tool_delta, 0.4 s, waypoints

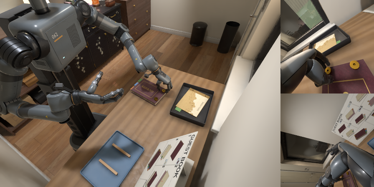R -149 449 481, 66 -21 72, 74 38 -56, 96, tips 17 -13 122, 29 106 123, 6 107 125, -18 107 121. L 116 762 731, -5 100 -1, -95 -4 31, 33, tips 16 -22 124, 26 -71 125, 6 -71 125, -13 -40 67. Camera 812, -4 73 68, 100 5 0

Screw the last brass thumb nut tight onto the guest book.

R500500500500500500500 L500495501502503397499t500500499i500499500m500500500r500500500
